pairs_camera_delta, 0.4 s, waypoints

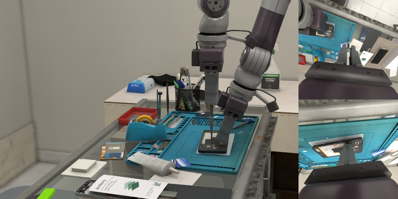R 194 99 1323, -33 89 32, -20 26 -94, 2. L 146 -3 1165, 2 96 27, -19 27 -95, 14. Base. Camera 486, -3 -96 -26

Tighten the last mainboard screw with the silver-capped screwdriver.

R: position x=+0 y=+5 z=+1 grip=+4 | L: position x=+0 y=+0 z=+0 grip=-14 | base forward=+0 left=+0 turn_left=+0.0
